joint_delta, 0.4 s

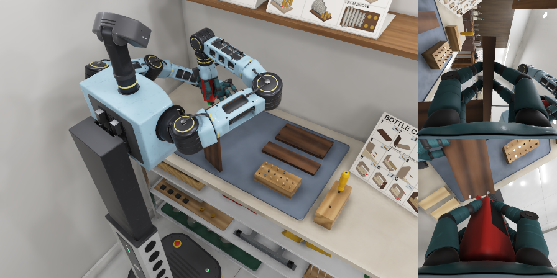R joints 100 26 -79 113 104 -103 -159, 358 -44 443, -1 -5 -100, -37 -93 5, 15, tips 21 -15 128, 19 16 129, -19 16 129, -19 -18 130. L joints 69 13 -121 33 -150 -81 53, 544 -2 281, -10 -99 6, 2 6 100, 8, tips 18 13 130, 19 -12 130, -19 -12 130, -19 12 130. Torso joints 925. Base. Camera -395 -849 1291, 47 53 -71, 69 -72 -8

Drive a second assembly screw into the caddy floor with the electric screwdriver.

R528484481479520527815485t497528483i500457467m500457466r500544466 L508529503552505530482492t500470482i500544462m500544463r500455457 B500500500
